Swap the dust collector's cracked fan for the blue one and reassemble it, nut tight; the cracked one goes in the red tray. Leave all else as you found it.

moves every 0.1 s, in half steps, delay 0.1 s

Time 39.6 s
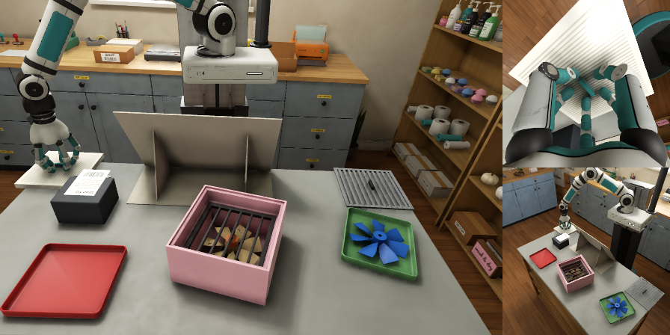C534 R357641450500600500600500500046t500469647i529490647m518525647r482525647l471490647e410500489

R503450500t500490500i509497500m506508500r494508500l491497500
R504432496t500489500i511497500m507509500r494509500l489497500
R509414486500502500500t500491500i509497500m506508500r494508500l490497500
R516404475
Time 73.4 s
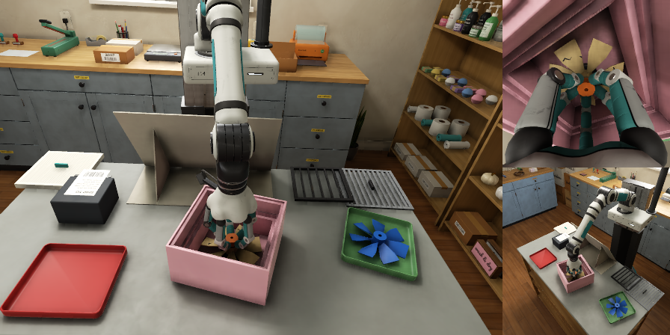C534 R496633371501600501600499497025t500480646i519494646m512516646r488517645l481493646e483511453

R497496500499396501500
R497496500500396500500
R499496501499396499500
R499496501499396499500
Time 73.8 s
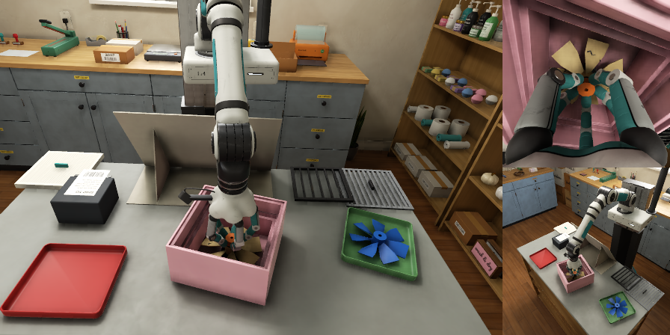C534 R496633371500600500572500569025t500480646i519494646m512516646r488517645l481494646e484511453

R499496501500396500500
R499496501500424500500i489502495m492490494r508493496l510503496
R499496501500466500500
Rt500506497i491501496m493491495r507495497l508503497
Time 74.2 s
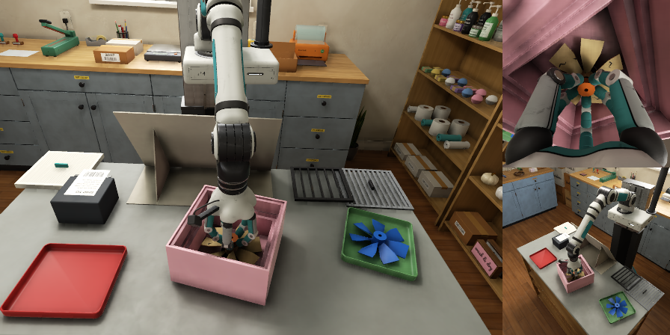C534 R496633371500600500510500600025t500480646i519494646m512516646r488517646l481494646e484511453

Rt500505498i493501497m494493496r505496497l507502497
Ri494501497l506502497
Rt500502499i497500499m497497498r502498499l503501499
Rt500500499i499500500m500499500r500499500l501500500
R499496501499504499500i501500500m500501500r499500500l499500500
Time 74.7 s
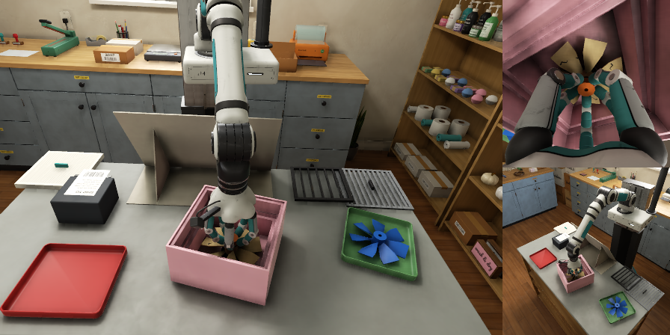C534 R496633371500600501506499600026t500479646i519494646m512517647r488518646l480494647e484511453

R499498501499510499500t500499500r500501500
R497498503500536500500t500499500i501500499m500501499r500501499l499499499
R497498503500574500500t500498500i501499499m500501499r499501499l498499499
R499498501500596500500t500498500i502499500m501502499r498502500l498498500
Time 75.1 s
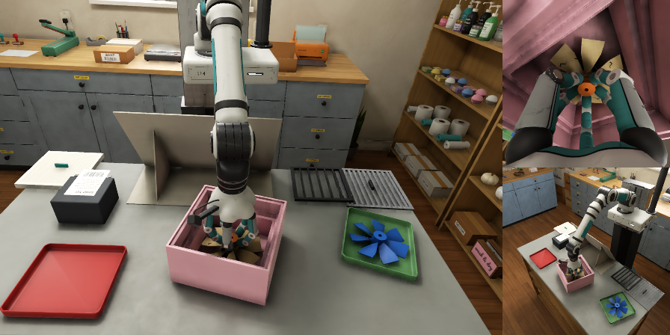C534 R496633371500600500519500598029t500478646i520493646m514518647r487519646l479494647e483511453

R499498501500602500500l498499500
R499498501500604500500r499501500
R497498503500604500500
R498498504500604500500t500499500i502500500m501501500l499500500
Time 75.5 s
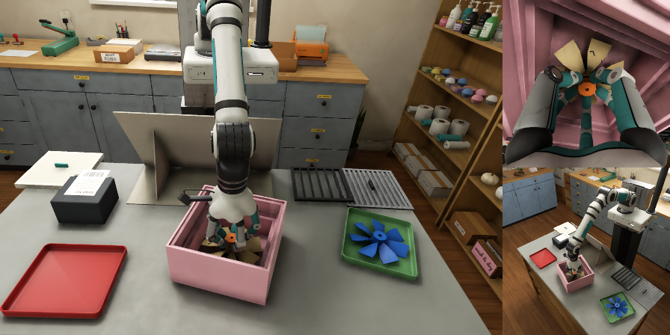C534 R496633371500600500575500566033t500476646i522493646m514519646r486521646l477492646e483511454

R500498503500604500500
R499498501501604499500
R499498501501604499500t500499500
R497498503500604500500t500499501r500500501
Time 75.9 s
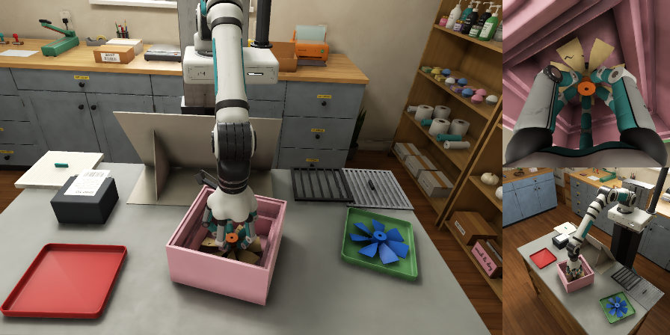C534 R496633371500600500598500483034t500475646i524493646m515520646r485521646l476492646e484511454

R499498501500602500500
R499498501500602500500
R499498501500604500500
R497498503500604500500
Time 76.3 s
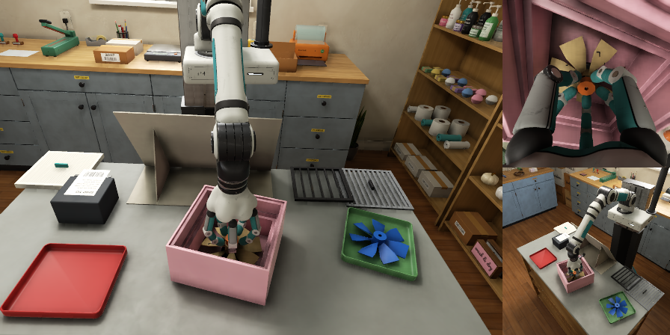C534 R496633371500600500557500418035t500474647i524492646m515521646r485521647l476492646e484511453

R497498503500604500500
R499498501500604500500
R499498501499604499500
R499498501499604499500
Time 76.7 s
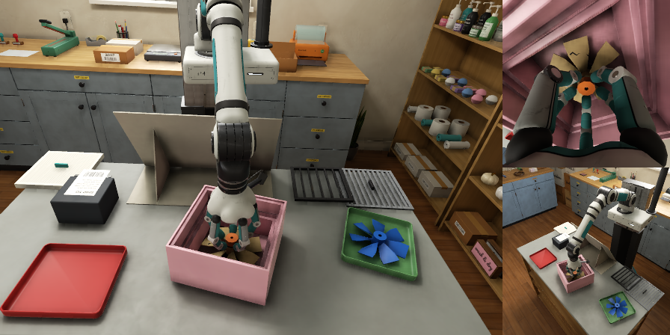C534 R496633371500600500482500402035t500474647i524492646m515521646r485521647l476492646e484511453

R497498503500604500500
R497498503500604500500
R499498501500604500500
R499498501500602500500
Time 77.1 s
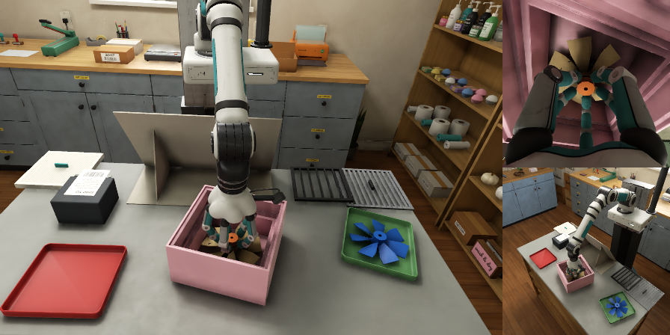C534 R496633371500600500417500444035t500474647i524492646m515521646r485521647l476492646e484511454

R499498501500602500500
R499498501499604499500
R497498503499604499500
R497496503500604500500
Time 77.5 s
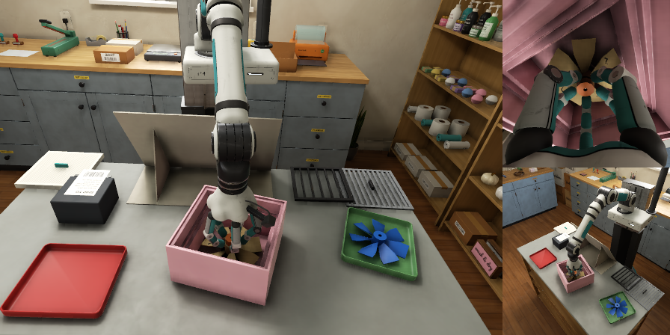C534 R496633371500600500402500520035t500474647i524492646m515521646r485521647l476492646e484511453

R500496503500604500500
R500498503500604500500
R499498501500590500500
R499498501500550500500
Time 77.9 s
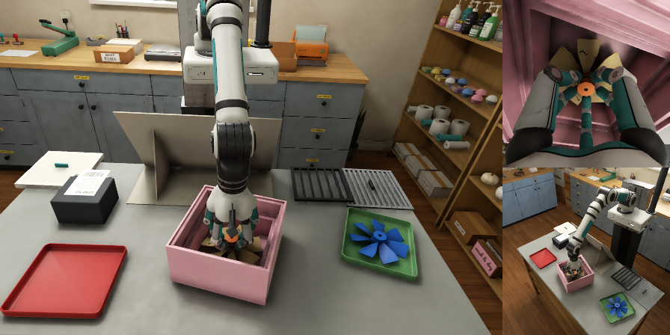C534 R496633371500600500445500584035t500474647i524492646m515521646r485521647l476492646e484511454

R497498503500516500500
hold
R499498501
Rt500503500i499500500m499499500r502497500l502501500
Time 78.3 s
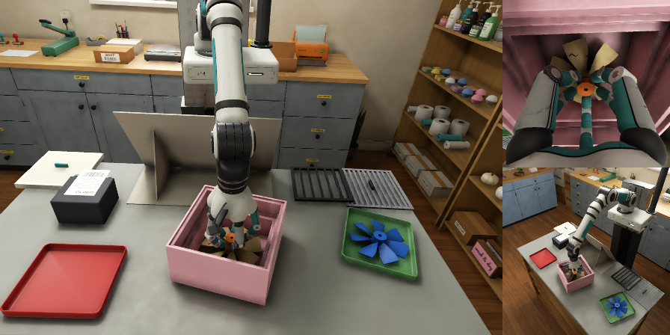C534 R496633371500600500466500594035t500474647i524492646m515521646r485521647l476492646e484511454

R499498501500498500500t500505500i496501500m497497500r503495500l504501500
R497498503500496500500t500505500
R497498503500492500500t500504500i496501500m497497500r502496499l504501500
R499498501500478500500t500501500i498500500m499498500r501498499l502501500
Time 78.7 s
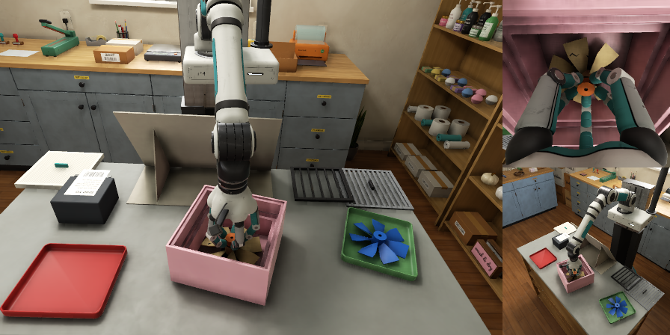C534 R496633371500600500464500593028t500479647i521493646m513518646r487518647l479493647e484511453

R499498501500442500500t500504498i496501498m498497498r505495497l505502498
R499498501499410499500t500507496i493502496m496493496r507491495l508503495
R497498503499398499500m495493496r508491494l509504495
R497498503500396500500t500507496i492503495m495492495r508490493l509504494
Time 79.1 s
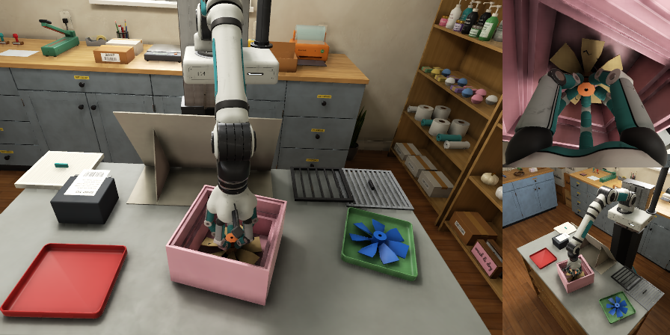C534 R496633371500600500423500564026t500480646i519494646m512517646r487517647l480493646e484511454

R499498501500396500500t500508496i491503495m494492495r509489493l510504495
R497496500500396500500r508490494
R496496501500396500500
R497496503500396500500i492503496
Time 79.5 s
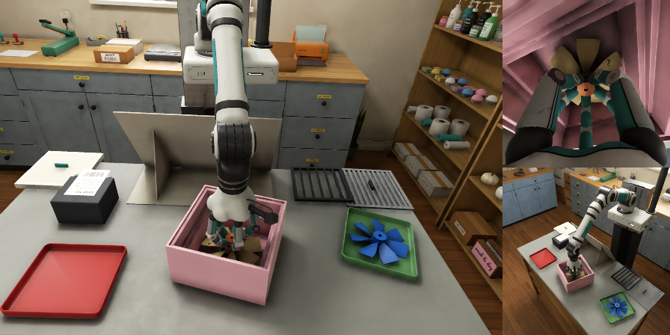C534 R496633371500600500400500491025t500480646i519494645m512516645r488516647l480493646e484511453

R496496501499398499500
R496496501499396499500
R497496500500396500500
R497496500500396500500
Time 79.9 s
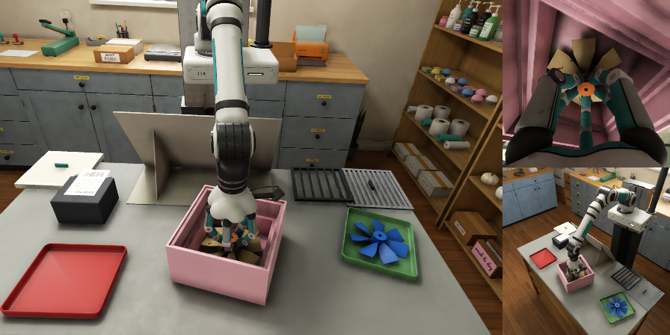C534 R496633371500600500437500423025t500480646i519493645m512516645r488516646l481493646e483511454

R497496500500396500500
R497496500500396500500
R497496500499396499500
R497496500499396499500
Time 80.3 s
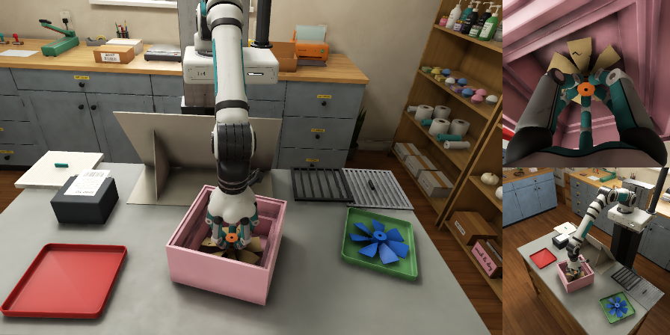C534 R496633371500600501510501401025t500480646i519493645m512516645r488516646l481493646e484511453

R497496500499396501500
R497496500499396501500t500509496m493494496r508490494
R497496500499396499500
R497496500499396499500
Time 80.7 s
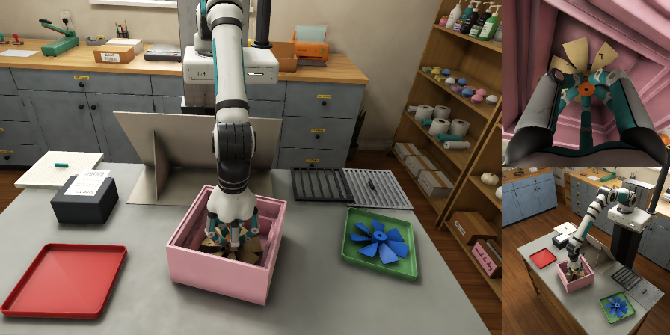C534 R496633371500600500578500437025t500480646i519494645m512516646r488516647l481493646e484511453

R497496500500396500500
R497496500499396501500
R497496500499396501500
R499496501500396500500
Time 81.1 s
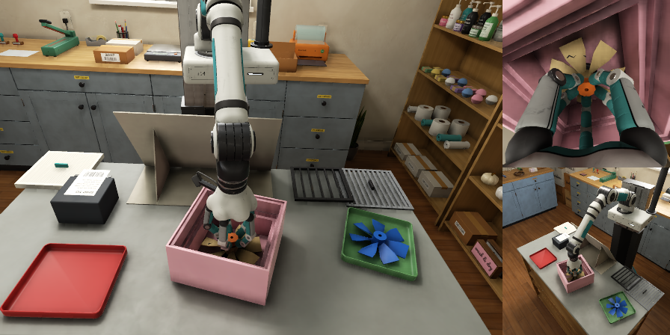C534 R496633371500600500599500512025t500480646i519494645m512517646r488517647l481494646e483511454

R499496501500396500500m493492495r509490493
R499496501499396499500
R499496501499396499500
R499496501500396500500
